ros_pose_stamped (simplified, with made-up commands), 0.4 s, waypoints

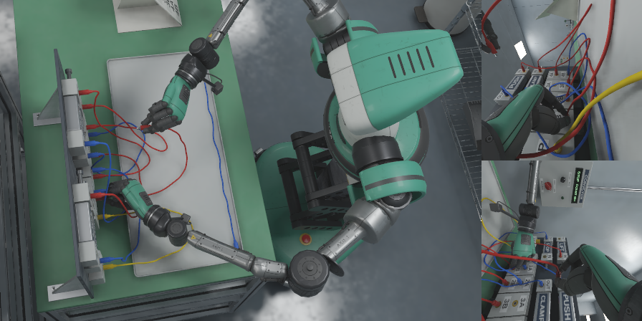R 646 -29 239, 85 19 -49, 0 93 36, 0, tips 14 36 124, 16 58 126, 7 44 66, -10 42 59, -21 41 53. L 765 74 61, 85 -21 -49, 1 93 -38, 0, tips 18 -35 125, 17 -52 125, 6 -43 68, -10 -40 61, -21 -40 55. Base. Camera 720 570 1592, -19 -33 -93, -97 20 13
right_pose: {position: {x: 0.6456, y: -0.0285, z: 0.2390}, orientation: {x: 0.089, y: 0.860, z: 0.158, w: 0.477}}
right_gripper: {position: 0.0001}
right_thumb: {thumb_x: 0.0139, thumb_y: 0.0358, thumb_z: 0.1244}
right_index: {index_x: 0.0157, index_y: 0.0579, index_z: 0.1264}
right_middle: {middle_x: 0.0068, middle_y: 0.0439, middle_z: 0.0657}
right_ring: {ring_x: -0.0098, ring_y: 0.0423, ring_z: 0.0588}
right_little: {little_x: -0.0213, little_y: 0.0412, little_z: 0.0534}
left_pose: {position: {x: 0.7645, y: 0.0740, z: 0.0606}, orientation: {x: -0.089, y: 0.858, z: -0.170, w: 0.477}}
left_gripper: {position: 0.0000}
left_thumb: {thumb_x: 0.0179, thumb_y: -0.0354, thumb_z: 0.1250}
left_index: {index_x: 0.0165, index_y: -0.0525, index_z: 0.1250}
left_middle: {middle_x: 0.0062, middle_y: -0.0435, middle_z: 0.0684}
left_ring: {ring_x: -0.0100, ring_y: -0.0404, ring_z: 0.0610}
left_little: {little_x: -0.0214, little_y: -0.0402, little_z: 0.0551}
base: {forward: 0.0000, left: 0.0000, turn_left: 0.000}

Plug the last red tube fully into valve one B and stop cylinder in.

right_pose: {position: {x: 0.6476, y: -0.0285, z: 0.2378}, orientation: {x: 0.089, y: 0.860, z: 0.158, w: 0.477}}
right_gripper: {position: 0.0000}
right_thumb: {thumb_x: 0.0152, thumb_y: 0.0428, thumb_z: 0.1223}
right_index: {index_x: 0.0167, index_y: 0.0500, index_z: 0.1242}
right_middle: {middle_x: 0.0068, middle_y: 0.0439, middle_z: 0.0658}
right_ring: {ring_x: -0.0098, ring_y: 0.0422, ring_z: 0.0588}
right_little: {little_x: -0.0209, little_y: 0.0412, little_z: 0.0535}
left_pose: {position: {x: 0.7662, y: 0.0750, z: 0.0607}, orientation: {x: -0.092, y: 0.856, z: -0.168, w: 0.479}}
left_gripper: {position: 0.0001}
left_thumb: {thumb_x: 0.0151, thumb_y: -0.0433, thumb_z: 0.1227}
left_index: {index_x: 0.0174, index_y: -0.0457, index_z: 0.1226}
left_middle: {middle_x: 0.0062, middle_y: -0.0435, middle_z: 0.0686}
left_ring: {ring_x: -0.0101, ring_y: -0.0405, ring_z: 0.0608}
left_little: {little_x: -0.0208, little_y: -0.0398, little_z: 0.0555}
base: {forward: -0.0003, left: 0.0000, turn_left: 0.000}
